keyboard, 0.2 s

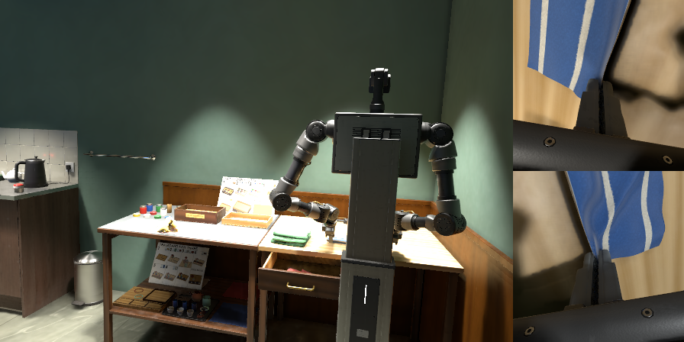R 738 600 1857, 7 87 48, 22 -49 85, 3. L 439 600 1936, 16 87 46, -22 49 -85, 3. Base. Camera 1423, 0 12 99, 100 -3 0

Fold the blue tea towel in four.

R> r1 s1 z15 L> r1 z15
